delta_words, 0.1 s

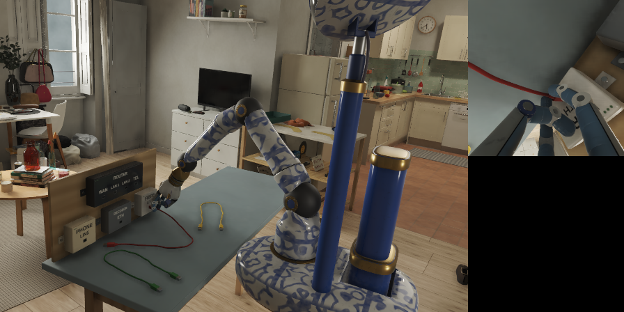R -252 655 1457, -44 87 22, -78 -49 38, 19, tips 0 28 102, 10 7 149, -10 7 148. Base. Camera 710, 2 27 96, 100 -8 0

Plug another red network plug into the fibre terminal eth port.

R right 1 tipaway 0 open 3t500500498i504504498m495504499 B500500500
